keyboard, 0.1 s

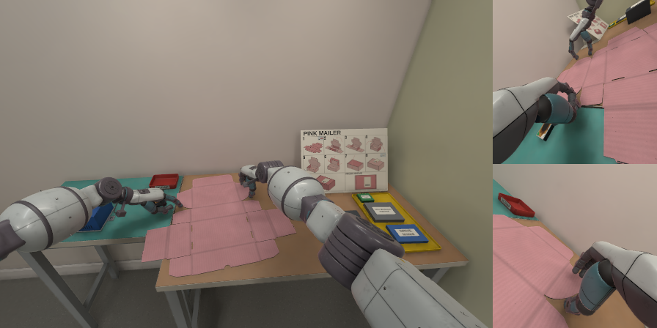R 4 653 824, -9 97 21, -40 -23 89, 60, tips 21 18 153, 30 98 155, 6 98 155. L -354 676 676, 13 98 13, -70 18 -69, 0, tips 45 -96 117, 40 -136 150, 7 -50 80. Base. Head 9 32. Camera 686, 0 53 85, 100 0 0

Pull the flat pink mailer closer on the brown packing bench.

R> f2 L> f2
